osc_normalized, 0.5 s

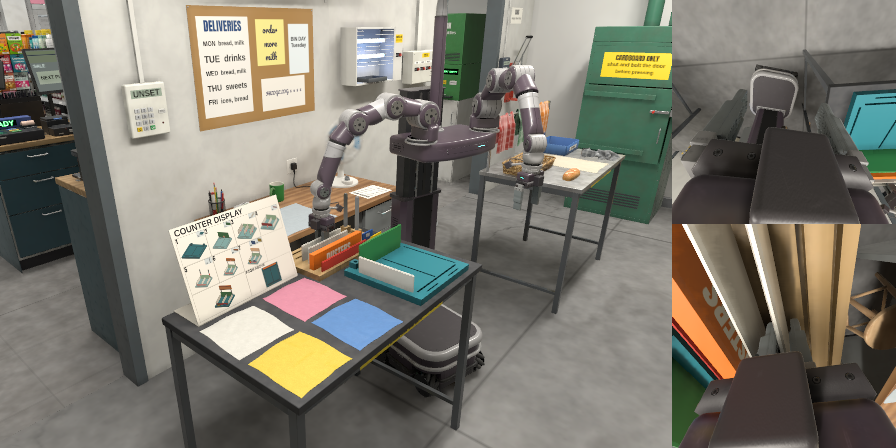R 8 -635 49, 1 0 -100, -96 -27 -1, 18. L 457 -25 224, 0 0 -100, 0 -100 0, 94. Base. Camera 1468 -1557 832, -77 52 -37, 56 83 -1

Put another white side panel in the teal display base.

[-0.001, -0.001, 0.015, 0.000, 0.000, 0.000, 1.00, 0.000, 0.000, 0.000, 0.000, 0.000, 0.000, -1.00, 0.000, 0.000, 0.000]
